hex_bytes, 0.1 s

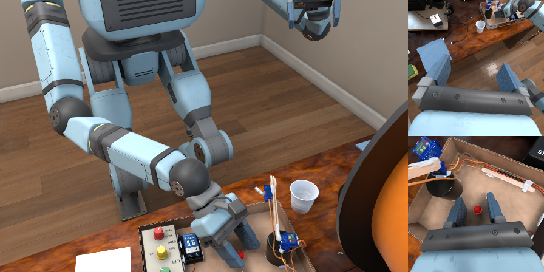R 67 613 410, 57 65 -49, -65 0 -76, 42. L 264 343 879, -6 57 -82, -98 12 16, 94. Camera 640, -1 63 78, 100 1 0

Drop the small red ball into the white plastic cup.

800800800800800800F99800800800800800800000
